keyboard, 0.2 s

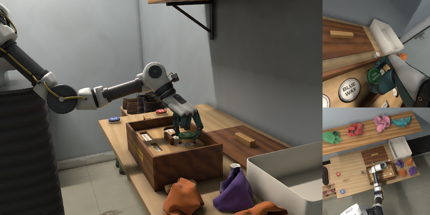R 64 374 981, 0 100 0, 84 -1 -54, 49, tips 15 14 124, 24 77 126, 6 78 125, -10 42 56, -22 41 51. Base. Camera 476, -2 27 96, 100 6 0

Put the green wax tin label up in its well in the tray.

> f2 s1 i1 x15
